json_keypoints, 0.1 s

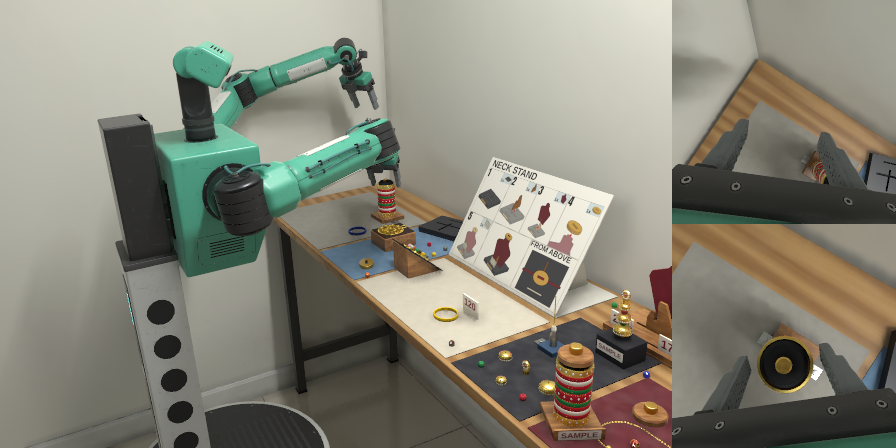R 684 252 126, 31 29 -91, 68 -74 0, 75. L 725 446 351, 39 16 -91, 39 -92 0, 75. Base. Camera -236 -1471 732, 36 86 -36, 91 -42 -7
{"right": {"points": [646.9, 217.7, 235.1, 652.0, 286.9, 126.4, 716.1, 216.8, 126.2]}, "left": {"points": [677.9, 426.8, 459.7, 742.9, 401.9, 351.0, 706.1, 490.0, 350.7]}, "base": [0.0, 0.0, 0.000]}

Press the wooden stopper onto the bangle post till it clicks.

{"right": {"points": [624.1, 185.8, 249.3, 630.4, 255.3, 140.8, 693.6, 184.3, 140.6]}, "left": {"points": [678.0, 427.1, 459.5, 743.0, 402.2, 350.7, 706.3, 490.3, 350.5]}, "base": [0.1, 0.1, 0.000]}
